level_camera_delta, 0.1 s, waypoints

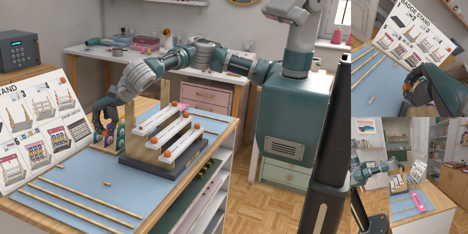R -195 463 924, -3 100 -2, -90 -2 44, 14, tips 15 32 123, 24 61 125, 6 61 125, -10 43 56, -22 42 51. Base. Camera 624, 2 40 92, 100 -4 0

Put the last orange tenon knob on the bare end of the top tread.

R567481478500542503486t502525490i497485495m499488494r500500500l501500500 B499501500
